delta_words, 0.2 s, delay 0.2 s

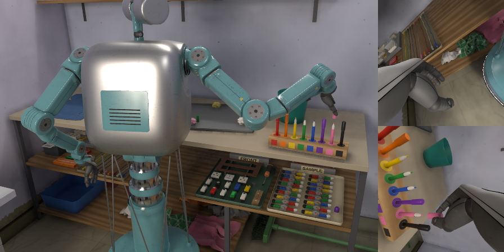R 563 507 1334, 49 87 -6, 14 -1 99, 3, tips 15 33 124, 16 58 125, 7 44 63. L -516 892 1494, -5 97 -25, -19 -26 -95, 46, tips 15 -16 124, 21 -77 125, 4 -77 125. Base. Camera 1456, -1 38 93, 100 4 0

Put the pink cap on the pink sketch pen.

R left 1 down 6 tipaway 0 close 3t501510497i502491497m500500500 L right 0 open 1t500500500i500500500m500500500
